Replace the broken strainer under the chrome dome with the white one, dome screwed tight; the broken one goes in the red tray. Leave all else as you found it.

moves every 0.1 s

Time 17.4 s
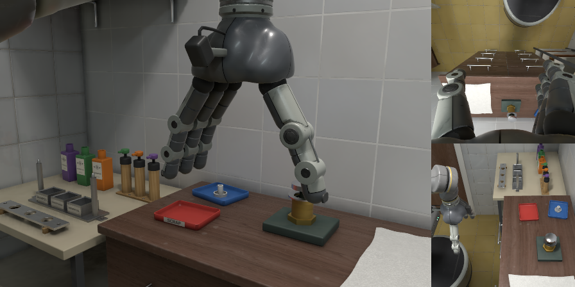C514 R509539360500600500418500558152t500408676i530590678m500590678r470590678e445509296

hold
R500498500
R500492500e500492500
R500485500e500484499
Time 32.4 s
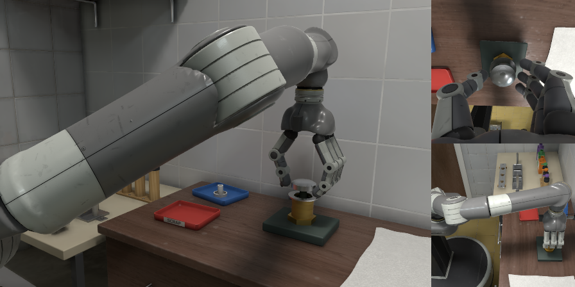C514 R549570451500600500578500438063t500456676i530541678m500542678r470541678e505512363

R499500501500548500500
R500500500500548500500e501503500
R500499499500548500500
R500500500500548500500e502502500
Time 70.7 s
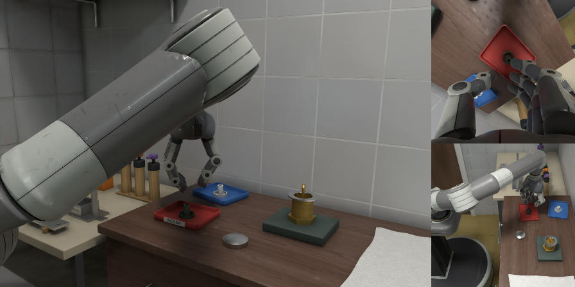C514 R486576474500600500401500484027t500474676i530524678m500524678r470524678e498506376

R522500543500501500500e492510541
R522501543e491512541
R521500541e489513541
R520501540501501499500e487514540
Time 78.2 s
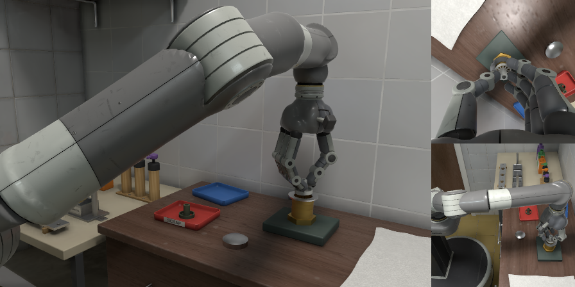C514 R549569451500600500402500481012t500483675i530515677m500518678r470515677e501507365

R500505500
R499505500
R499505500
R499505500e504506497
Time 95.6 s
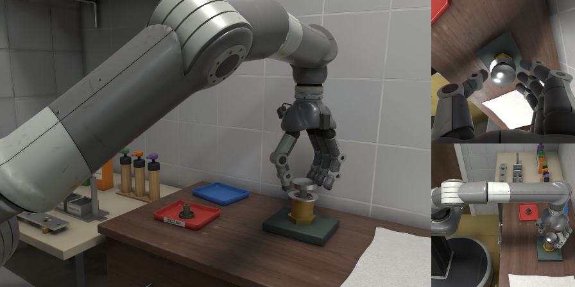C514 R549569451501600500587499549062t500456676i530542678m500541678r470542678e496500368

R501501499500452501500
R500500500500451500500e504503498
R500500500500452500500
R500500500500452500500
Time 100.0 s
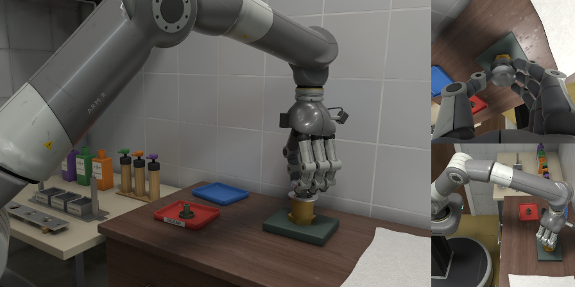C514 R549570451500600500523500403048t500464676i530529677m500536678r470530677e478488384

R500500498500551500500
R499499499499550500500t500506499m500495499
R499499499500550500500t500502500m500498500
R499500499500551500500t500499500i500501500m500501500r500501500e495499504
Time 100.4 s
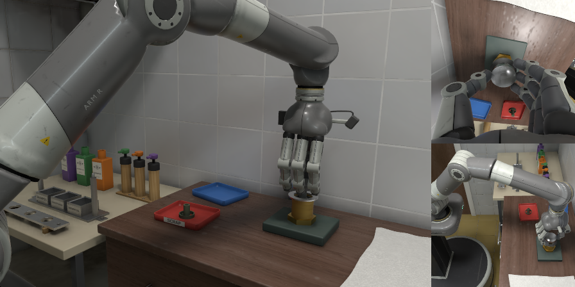C514 R549570451500600500448500415049t500464676i530529677m500536678r470529677e475487387

R499500499500537500500t500498500i500502500m500502500r500503500
R500500500500516500500t500497500i500504500m500503500r500504500
Rt500496500i500505500m500505500r500505500
Rt500494500i500510501m500505500r500509501
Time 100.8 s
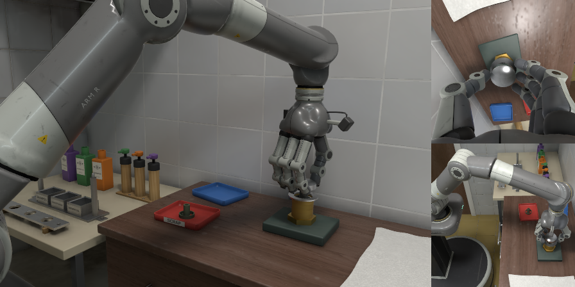C514 R549570451500600500422500437055t500460676i530532677m500539678r470533677e474487388

Rt500496500m500503500
R500500500500490500500i500507501r500506501
R500500500500470500500r500503500
R500500500500454500500
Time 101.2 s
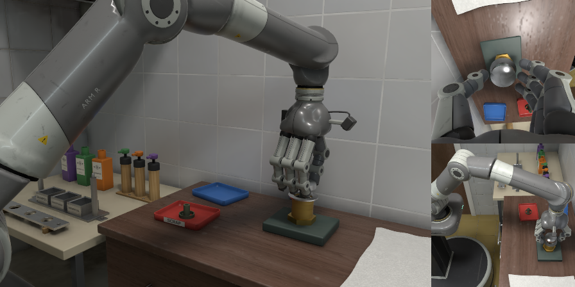C514 R549570451500600500437500422061t500457676i530540678m500541678r470540678e475488387

R500500500500449500500
R500500500500450500500
R499500500500450500500e508501491
R500500500500449500500
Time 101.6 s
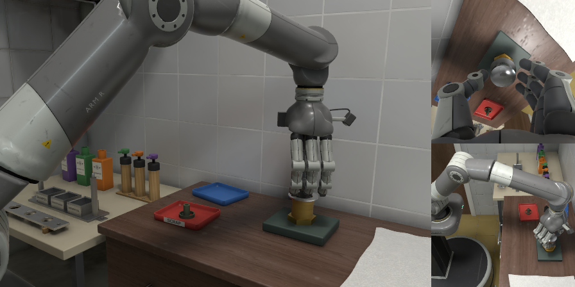C514 R549570451500600500510500401061t500457676i530541678m500541678r470541678e477488384

R500500499500449500500
R500500500500450500500
R500499500500450500500
R501499500500450500500
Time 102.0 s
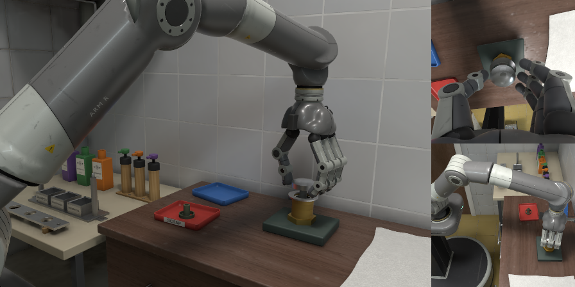C514 R549570451500600500577500437061t500457676i530541678m500541678r470541678e479489382

R500500500500450500500e508503492
R499501500500450500500
R500500499500449500500
R500499500500449500500
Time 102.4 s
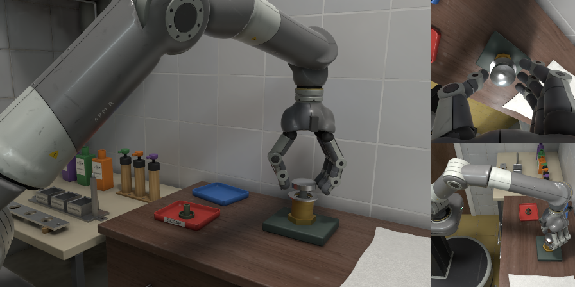C514 R549570451501600500600499510061t500457676i530541678m500541678r470541678e482490379

R500500500500450501500
R500500500500450500500e508505494
R500500500500451500500
R500500500500452500500
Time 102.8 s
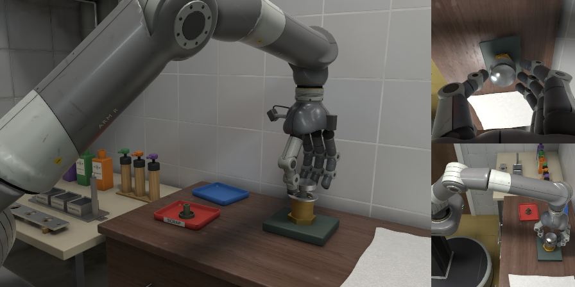C514 R549570451500600500564500576061t500457676i530541678m500541678r470541678e485491376

R500500500500452500500
R499500500499452500500
R500500500500451500500e507504495
R501500500500452500500
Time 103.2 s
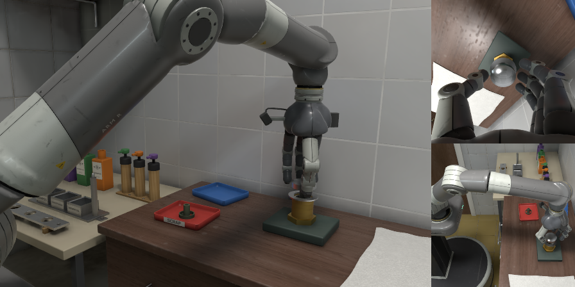C514 R549570451500600500495500600061t500457676i530541678m500541678r470541678e487493374

R500500499500452500500
R499500500500452500500e506505495
R499500501500452500500
R501500500500451500500e509507494
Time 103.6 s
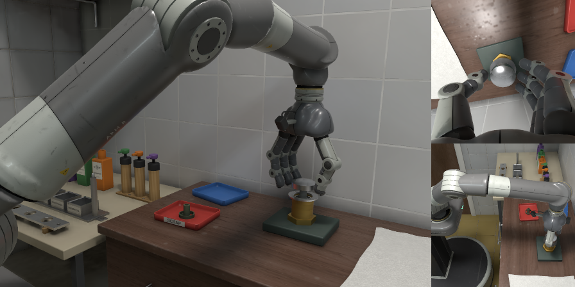C514 R549570451500600500429500570061t500457676i530541678m500541678r470541678e490494372

R500500500500451500500
R500500500500452500500t500505500i500495500m500495500r500495500e510508494
R499501500500452500500e517516489
R500500500500454500500t500505500i500495500m500494500r500495500e520521487
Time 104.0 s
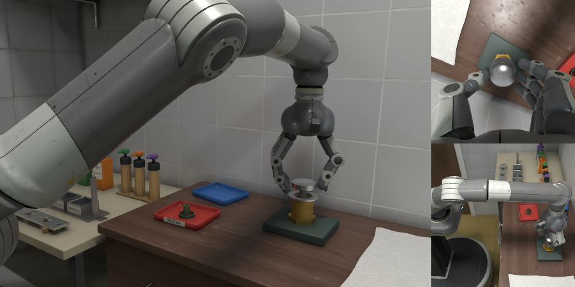C514 R549570451500600500400500502056t500459676i530538678m500538678r470538678e495499368

R501500500500471500500t500505500i500495500m500494500r500495500
R500500501500490500500t500502500i500499500m500498500r500499500
Rt500505499i500498500m500498499r500498500
R500500500500503500500t500507498i500497499m500497499r500497499
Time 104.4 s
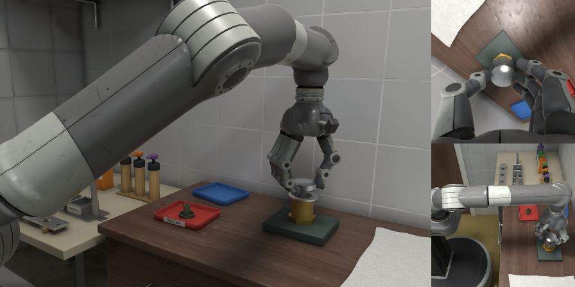C514 R549570451500600500403500476050t500462676i530535678m500535678r470535678e498502366

R500500500500520500500t500508498m500496499e491490506
R499500500499539500500t500508498i500496499m500494499r500496499e479479514
R499499500500548500500e476478517
R499499500500550500500
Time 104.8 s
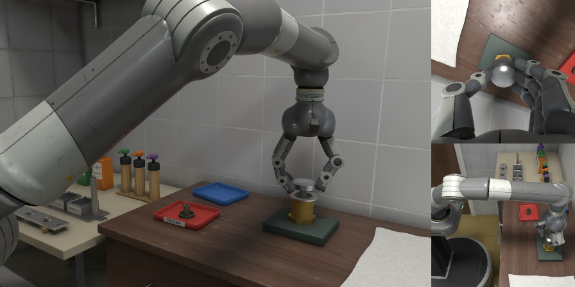C514 R549570451500600500403500525048t500464675i530531677m500535678r470531677e491496371

R499498500500550500500m500494499
R499499500500549499500t500507499i500499500
R499499500500548499500r500499500
R499499500500549500500m500493499
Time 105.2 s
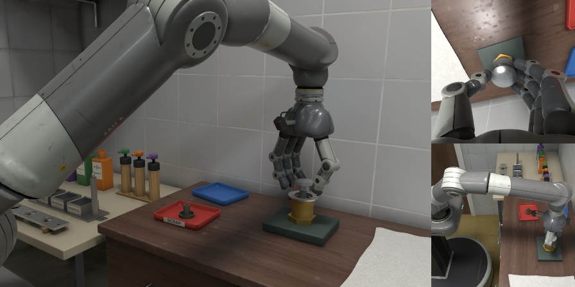C514 R549570451500600500447500585048t500464676i530530677m500535678r470531677e488493374

R500499501500549500500e497497503
R500499501500548500500t500507499i500499500
R500499500500548500500
R500499500500549500500m500494499
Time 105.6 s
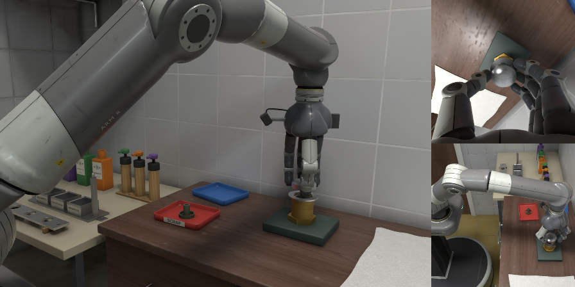C514 R549570451500600500519500598048t500464676i530529677m500535678r470530677e486491376

R500499501500549500500t500506499i500501501
R501499500500550499500t500505499m500495499r500501501
R501499500500551499500t500504499m500496499e495498503
R501499500500550500500i500501500
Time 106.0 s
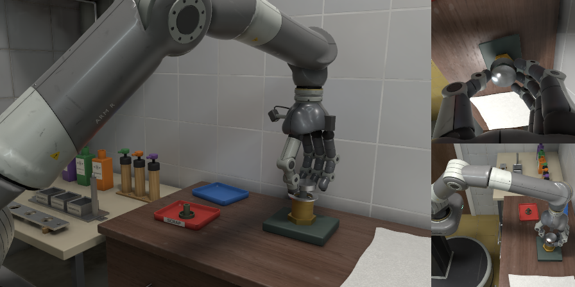C514 R549570451500600500582500557048t500464676i530530678m500535678r470531678e483490378

R501500500500550500500t500503499i500501500r500501500
R501499500500551499500
R501499499500551499500t500504499
R500500499500551500500t500506499m500495499
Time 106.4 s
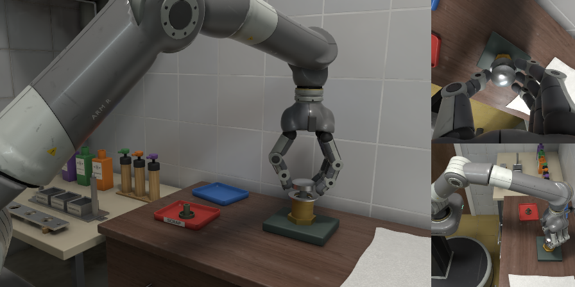C514 R549570451500600500599500483049t500463676i530531678m500535678r470532678e480489381

R500499500500551500500t500509498i500498499r500498499e496498504
R501499500500550500500m500494499
R501500499500550500500r500498500
R501499499500551499500t500507498
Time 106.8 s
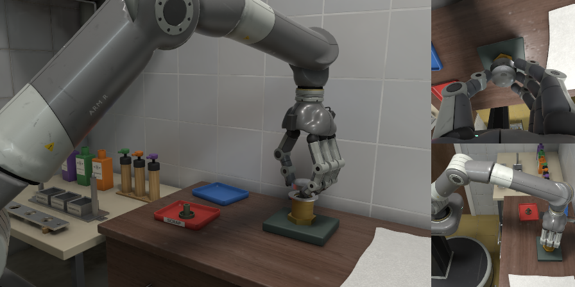C514 R549570451499600500559500419048t500464676i530530677m500535678r470530677e478488384

R500499499500551499500t500507499
R500499499500551500500t500506499i500501500m500495499r500501500
R500499499500550500500t500505499e496499505
R500499499500551500500t500504499m500496499
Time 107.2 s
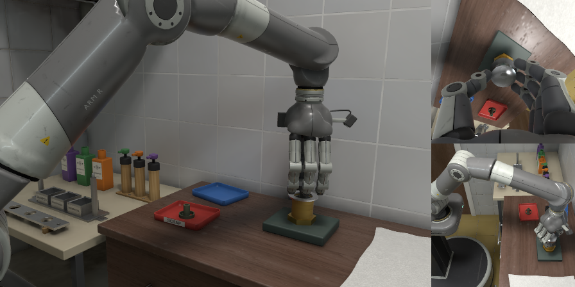C514 R549570451500600500484500401048t500464676i530530677m500535678r470530677e475488387

R500499498500551500500t500502500m500499500r500499500
R500500499500550500500t500499500m500501500r500499500
R500500499499537500500t500498500i500502500m500502500r500501500
R500499499499516500500t500497500i500503500m500503500r500504500
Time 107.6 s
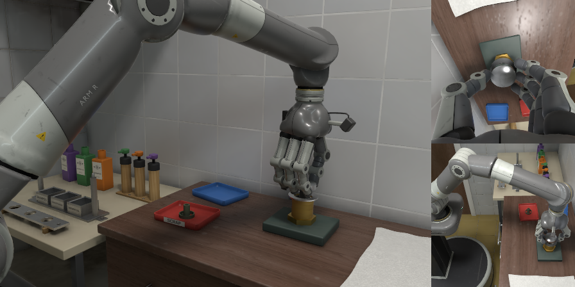C514 R549570451500600500424500435051t500462676i530531677m500536679r470530677e473487390

R500500500500503500500t500496500i500505500m500505500r500505500
R499500500t500494500i500508501m500506500r500510501
Rt500496500i500508501m500504500
R500500500500490500500
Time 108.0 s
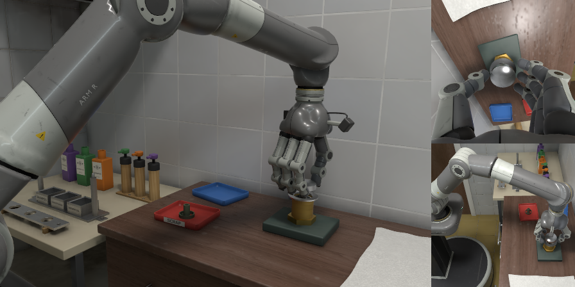C514 R549570451500600500422500437061t500457676i530538678m500541679r470538678e472487390

R500500500500470500500r500503500
R500500500500454500500e507501491
R500500500500450500500i500501500
R500500500500450500500
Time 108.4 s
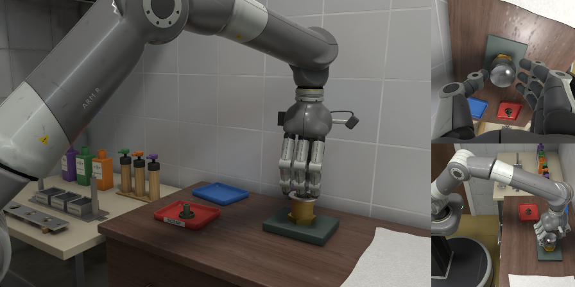C514 R549570451500600500472500404062t500457676i530541678m500542679r470541678e475488387

R499500501500449500500
R500500500500449500500
R500500499500450500500
R500500500500450500500e508502491
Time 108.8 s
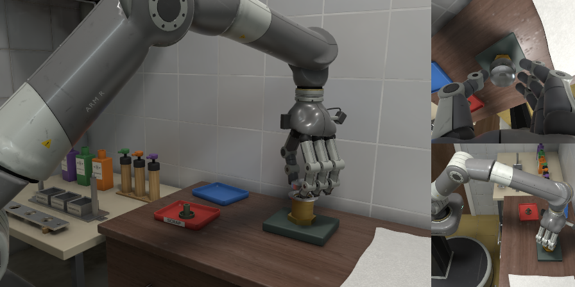C514 R549570451500600500548500412062t500457676i530541678m500542679r470541678e477488385

R500499500500450500500
R500499499500450501500
R499500500500449501500
R500500501500449500500
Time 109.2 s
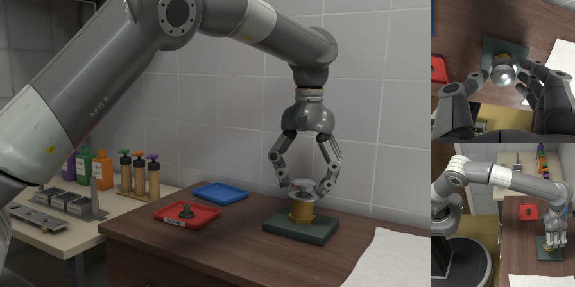C514 R549570451500600500596500471062t500457676i530541678m500542679r470541678e480489382

R501500500500450500500
R500500500500450500500e508503492
R500500500500450500500
R500500499500450500500
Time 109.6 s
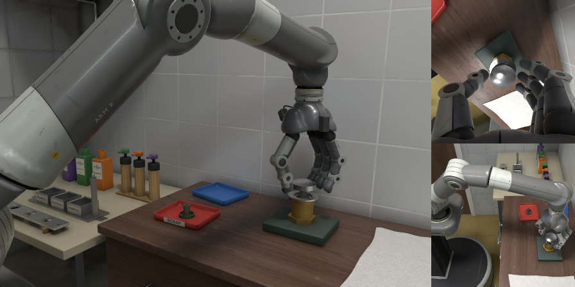C514 R549570451500600500588500547062t500457676i530541678m500542679r470541678e483490379

R500500500500450500500
R499500500500449500500
R500500500500450500500
R500500500500452500500e508505494
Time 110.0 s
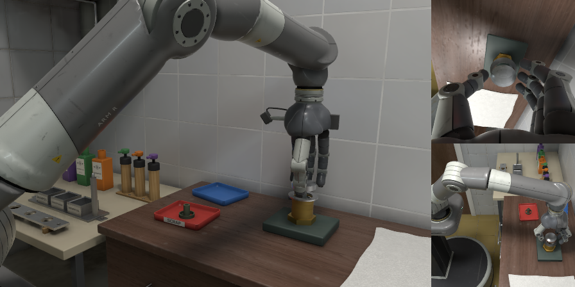C514 R549570451500600500530500595062t500457676i530541678m500542679r470541678e485491376

R501500500500452500500
R501500500500452500500
R499500500499452500500
R499500500499451500500
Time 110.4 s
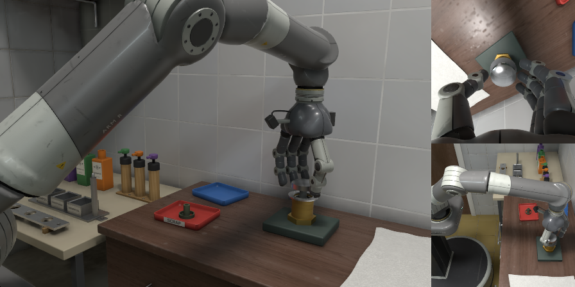C514 R549570451500600500457500591062t500457676i530541678m500542679r470541678e487493374

R500500500500452500500e507505494
R501500500500452500500
R500500500500452500500e508507494
R499500500500451500500t500505500i500495500m500494500r500495500e513511490
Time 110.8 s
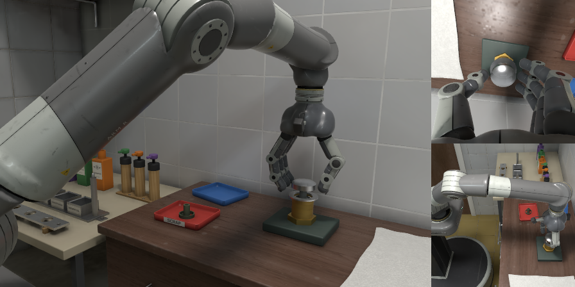C514 R549570451500600500407500537062t500457676i530541678m500542679r470541678e490495372

R500500499500450500500e520518486
R501500500500455500500t500505500i500495500r500495500e523523485
R501500500500474500500t500506500i500495500m500494500r500494500
R500500500t500503499i500499499m500498499r500498499
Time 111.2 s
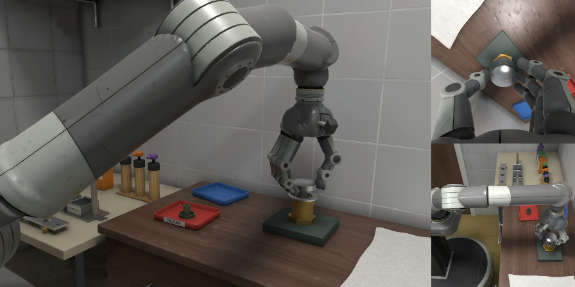C514 R549570451500600500403500477052t500462676i530536678m500537679r470536678e498502366

Rt500505499i500498500m500496499r500498500
R500500500500505500500t500507498i500498499m500495498r500498499
R499500500500524500500m500495499e489488508
R499500500500542500500t500508498i500496499m500493499r500497499e478477516
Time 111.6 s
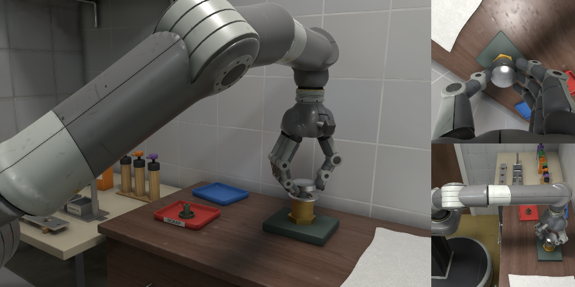C514 R549570451500600500400500492049t500464676i530534677m500536678r470533678e496500368

R499499500500549500500i500497500e475477519
R499499500500550500500r500498500
R500499500500550500500
R500499500500549500500
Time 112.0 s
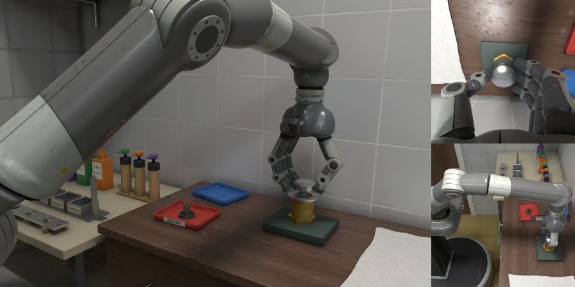C514 R549570451500600500422500563048t500464675i530531677m500536678r470531677e489494373

R499499500500548499500m500492499r500499500
R499499500500548499500i500499500
R500499501500548500500r500499500
R500500501500549500500
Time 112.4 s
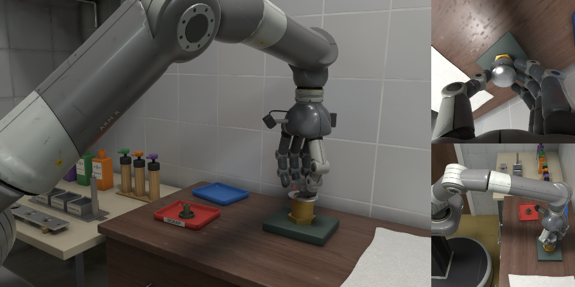C514 R549570451500600500485500599048t500464675i530530677m500536679r470531677e485492376

R500499500500549500500e496497504
R500499500500549500500
R500500501500549500500
R500499501500550500500
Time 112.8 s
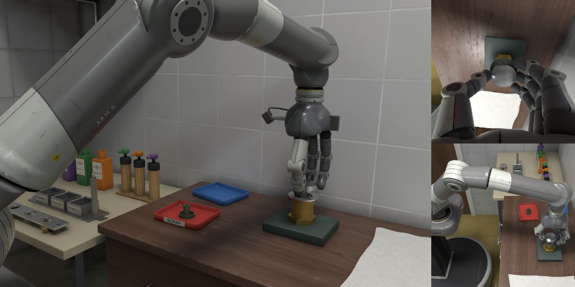C514 R549570451500600500557500582048t500464675i530530677m500535679r470530677e483490378

R500499500500550500500
R500499500500550500500e496498505
R501499501500551500500
R501500500500551500500t500507499m500493498
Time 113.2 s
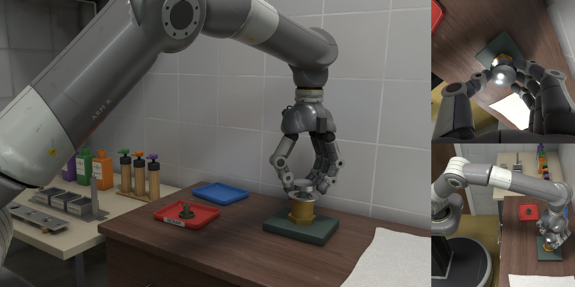C514 R549570451500600500598500518048t500464676i530530677m500535679r470530677e481489381

R501500500499550500500
R501499500500551500500m500494499
R501499500500551500500e495498504
R500499499500550500500
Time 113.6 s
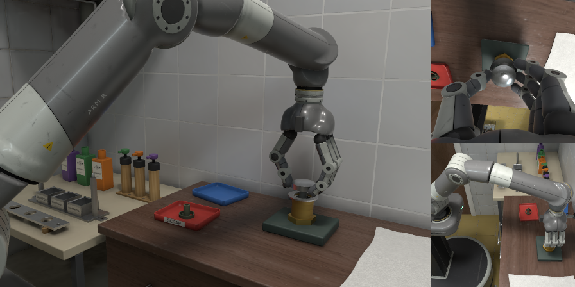C514 R549570451500600500583500443048t500464676i530530677m500535679r470530677e478488384

R501500499500550500500
R501500499500551500500t500506499i500501500r500501500
R501500499500551500500m500494499
R501500499499551500500t500505499
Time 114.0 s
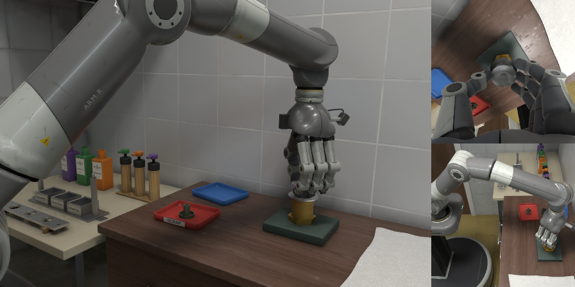C514 R549570451500600500519500402048t500464676i530530677m500535679r470530677e475487387

R500500499499550500500e496500505
R500500499500550500500t500504499m500496499
R500500498500551500500t500501500m500499500
R500500499500549500500t500499500i500501500m500501500r500501500
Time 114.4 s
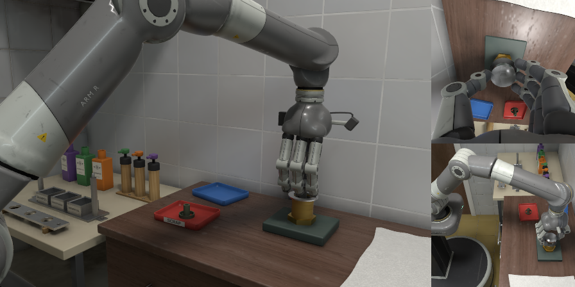C514 R549571451500600500444500417049t500463676i530531677m500535679r470531677e473487390

R500500499500533500500t500498500i500502500m500503500r500502500
R500500499500513500500t500497500i500504500m500504500r500504500
Rt500496500i500506500m500505500r500506500
Rt500493500i500508501m500505500r500508501
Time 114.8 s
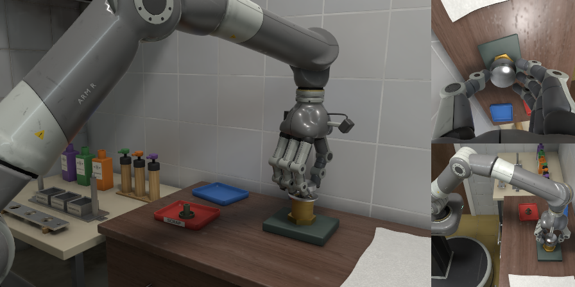C514 R549571451500600500422500438055t500460676i530534677m500539679r470534677e472487391

Rt500495500
R500500501499491500500t500497500i500505501
R500500500500471500500m500500499r500502500
R500500500500455500500
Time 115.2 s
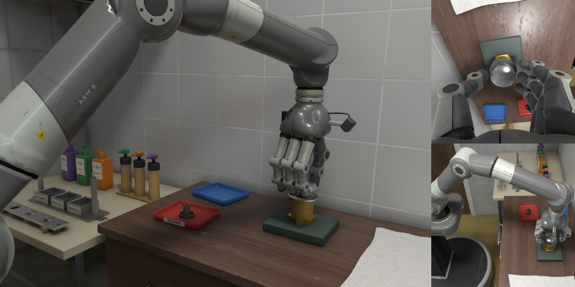C514 R549571451500600500436500423063t500456676i530541678m500542679r470540678e472487391

R500499499500449500500r500501500e507500490
R500500501500448500500
R500500500500449500500
R499500500500450500500
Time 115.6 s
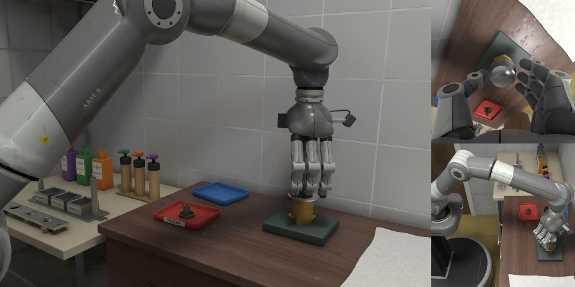C514 R549570451500600500510500401062t500456676i530541678m500541678r470541678e475488387

R499500500500451500500
R500500500500451500500
R501500499500451500500e508502491
R500500500500451501500
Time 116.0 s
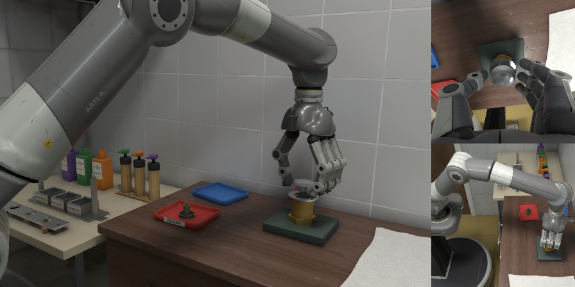C514 R549571451501600500576499435062t500456676i530541678m500541678r470541678e477488384

R500500500500451501500
R500500500500450500500
R500499500500450500500
R500499500500451500500
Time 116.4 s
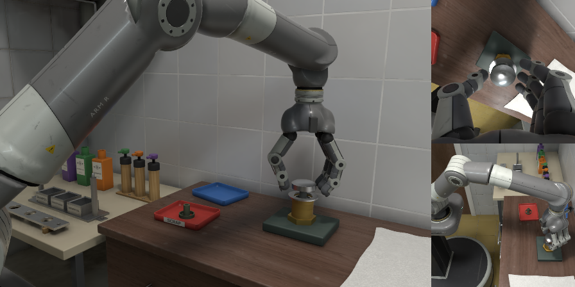C514 R549570451500600500600500506062t500456676i530541678m500541678r470541678e480489382

R500500500500451500500e508503491
R500501500500451500500
R501500499500451500500
R499500500500451501500
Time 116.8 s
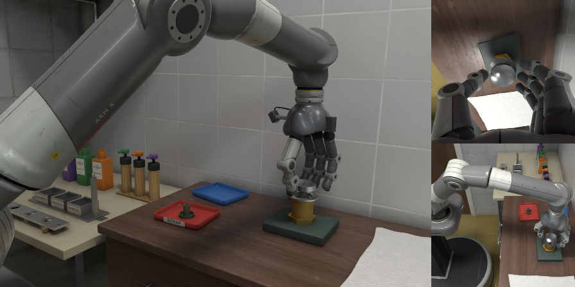C514 R549571451500600500568500573062t500456676i530541678m500541678r470541678e483490378

R499500500500451500500
R500500500500451500500t500503500i500497500m500498500r500497500
R500500500500451500500t500511500i500489500m500489500r500489500
R500500500500451500500t500512500i500487500m500488500r500488500e508505494
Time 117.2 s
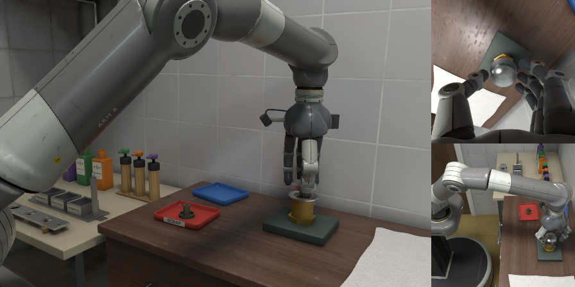C514 R549570451500600501499499600057t500458676i530538679m500539678r470538678e485491376

R501500499499462500500t500512500i500487500m500488500r500488500
R500500500500482500500t500500499i500487500m500501500r500488500
R500500501500496500500t500499499i500487500r500488500
R500500500t500503499i500497500m500498499r500496500
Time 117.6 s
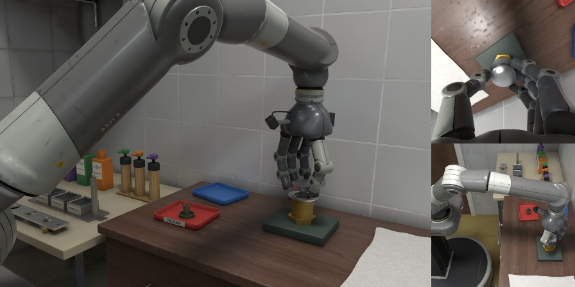C514 R549570451500600500464500593052t500462676i530522679m500537679r470523678e487492375

R500500500500512500500t500510498i500501499m500494499r500501499
R500500500500532500500t500515497i500500498m500491499r500501499
R499500500500545500500t500518496i500496498m500489498r500497498
R499500501500549500500i500496498m500488498
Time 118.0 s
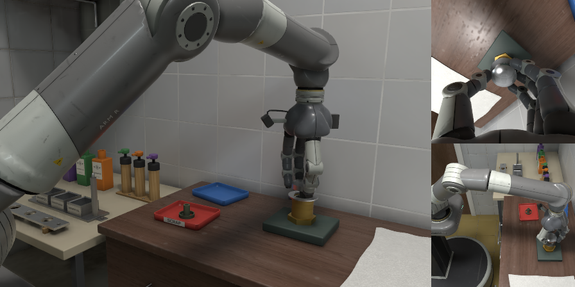C514 R549571451500600500505500600049t500465676i530521677m500537679r470522677e485491376

R500500501500550500500m500487498e496498505
R500500502500550500500m500487497
R501500502500550500500
R501500501500550500500
